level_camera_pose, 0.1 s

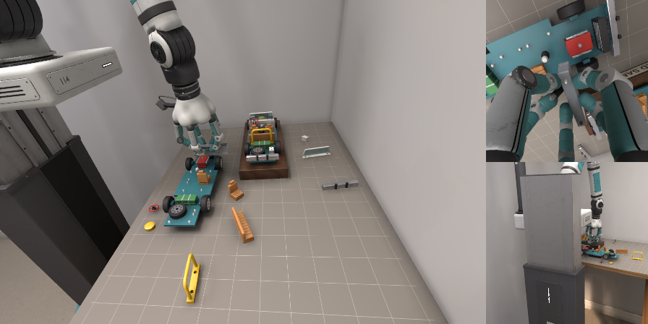R -134 288 536, 5 99 12, 98 -7 18, 29, tips 0 -23 146, 22 -7 146, 14 18 146, -14 17 146, -19 -6 144. Base. Camera 406, -6 55 84, 99 11 0
R466572384505599512598493518029t500500500i500500500m500500500r500500500l500500500 B500500500

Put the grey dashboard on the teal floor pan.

R458577384502600509598496520014t500503499i495499498m497497498r504499499
